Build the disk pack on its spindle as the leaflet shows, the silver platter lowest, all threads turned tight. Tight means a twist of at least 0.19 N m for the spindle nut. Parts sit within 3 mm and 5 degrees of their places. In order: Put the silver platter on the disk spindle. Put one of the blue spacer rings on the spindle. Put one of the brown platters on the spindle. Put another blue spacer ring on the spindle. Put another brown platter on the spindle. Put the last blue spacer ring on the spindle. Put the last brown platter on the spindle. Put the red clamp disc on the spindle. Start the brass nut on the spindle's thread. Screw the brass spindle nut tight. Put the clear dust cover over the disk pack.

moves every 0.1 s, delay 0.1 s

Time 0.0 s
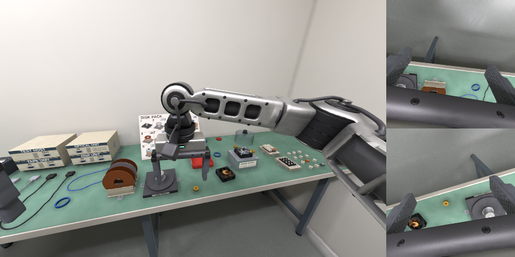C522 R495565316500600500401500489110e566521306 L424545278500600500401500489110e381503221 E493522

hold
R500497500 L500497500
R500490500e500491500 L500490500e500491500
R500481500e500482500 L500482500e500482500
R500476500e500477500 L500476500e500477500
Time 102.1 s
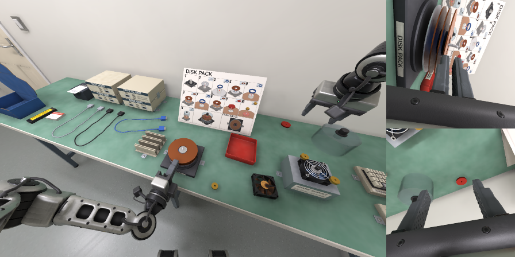C546 R609571333525591532419501559064e629522251 L486612314532509594503400509007e403576269 E500546

R538526532506507495500 L486469506496500503500
R538526533506507495500 L478467518492499505500
R538526533507507495500 L472469527489499506500e471457503
R537525532507507495500 L468471531488499507500e471452500
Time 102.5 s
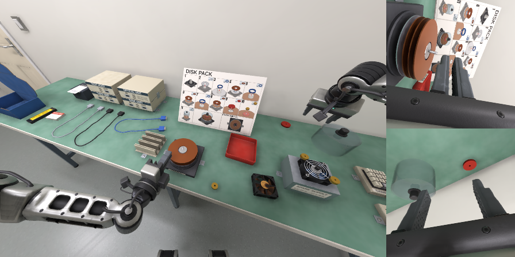C546 R625583347535586537426502567064e627524257 L479600319531519593508402517007e395568269 E500546

R535524530506507495500 L467473531488499507500e473452495
R528519525505506496500 L466473529487499507500
R520513518504504497500 L464472527487499508500
R510506509503502498500 L462471521486499508500
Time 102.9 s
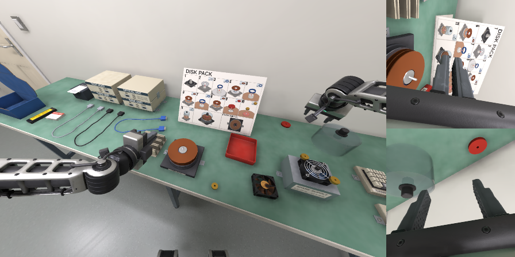C546 R639592358544581539432501574064e623527266 L464588332527539588518408535007e384547267 E500546

R503502503 L460470515485499508500
L459468508485499508500
L459467501485499509500
L459468492484499509500
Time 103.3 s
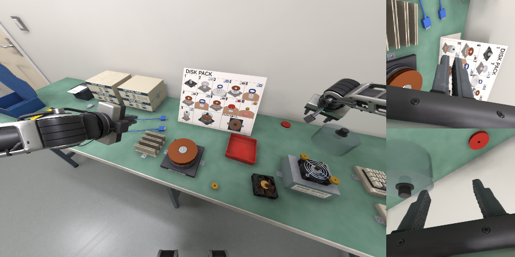C546 R640593359545580540433500574064e622528268 L447574337520559579528420553007e377532258 E500546

L460469485484499508500
L461470480485499508500
L461471476486499508500
L461471474486499508500
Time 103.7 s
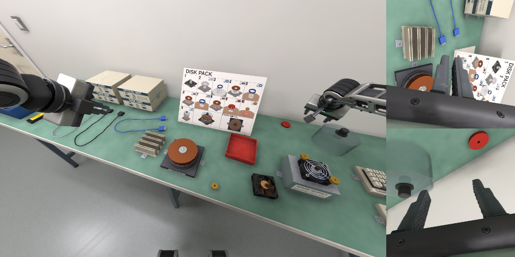C546 R640593360545580540433500574064e622528268 L430560331510576564536437568007e373526247 E500546

L464473474486500508500
L471478479488500507500
L479485486491499505500
L489493493495499503500
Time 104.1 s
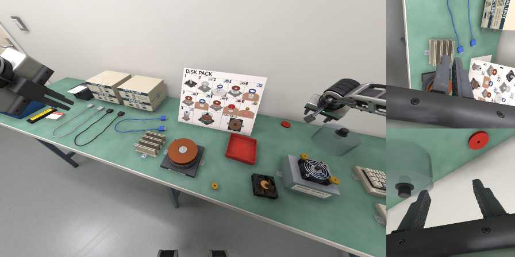C546 R640593360545580540433500574064e622528269 L417549321502586551542453578007e372525240 E500546

L496498497
hold
hold
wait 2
L500501501
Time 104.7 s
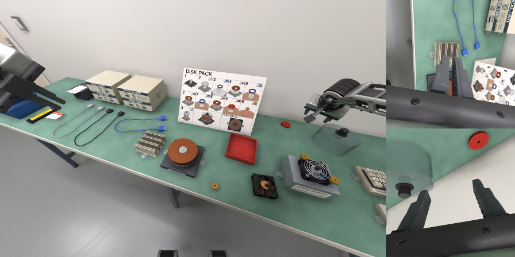C546 R640593360545580540433500574064e622528268 L415548320500588548542456579007e372525240 E500546

hold
hold
hold
B505500500
B517500500
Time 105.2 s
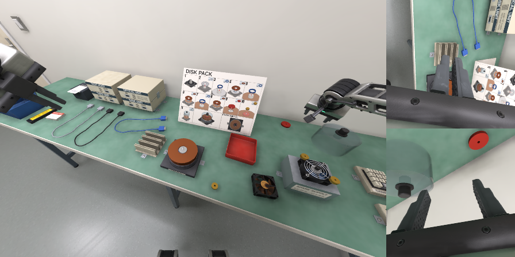C546 R640593360545580540433500574064e622528268 L415548320500588548542456580007e372525241 E500546

L500501502 B532500500
B545500500
B550500500
B547500500
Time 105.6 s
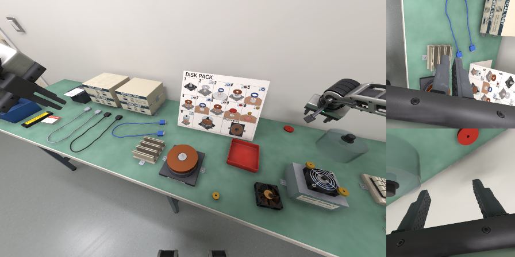C546 R640593360545579541433500574064e622528269 L415548320500588548542456579007e372525241 E500546

B536500500
B520500500
hold
hold
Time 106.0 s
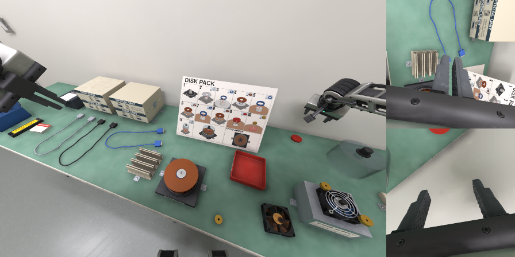C546 R640593359545580540433500574064e622528268 L415548320500588548542456580007e372525240 E500546

hold
hold
hold
hold
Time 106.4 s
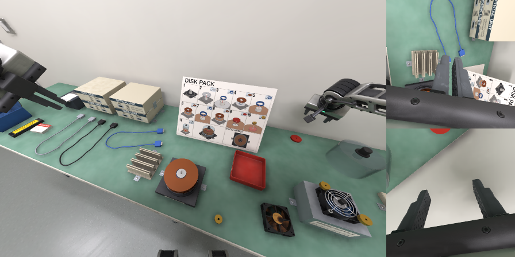C546 R640593359545580540433500574064e622528268 L415548320500588548542456580007e372525241 E500546

R500501500
R500509500
R499520499
R499534499
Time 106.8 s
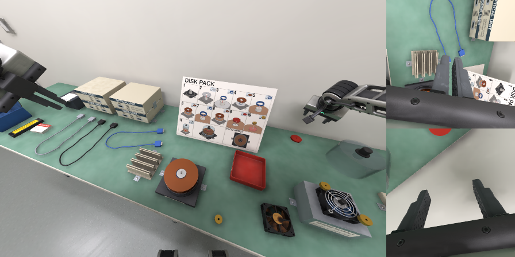C546 R640595359545580540433500574064e622529269 L415548320500588548542456580007e372525241 E500546

R500544499
R500549499
R500547500
R499537500
